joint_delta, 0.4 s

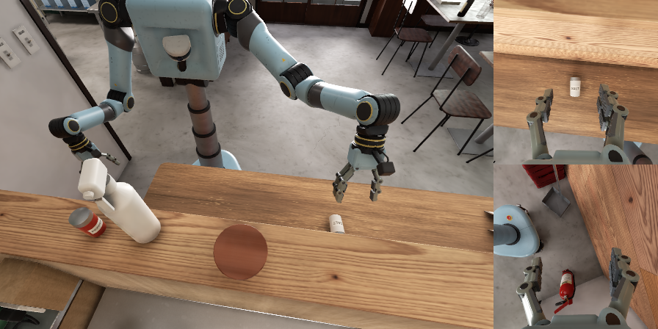R joints 22 10 95 24 -105 115, 510 -249 929, 17 23 -96, 94 -34 8, 104. L joints 63 42 47 29 -90 156, 620 641 1151, 44 6 -90, 7 -100 -3, 76. Torso joints 542. Camera 952 405 1680, -60 -9 -79, -14 99 -1

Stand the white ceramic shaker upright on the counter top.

R504500510502493504500 L505503507502494502500 T458
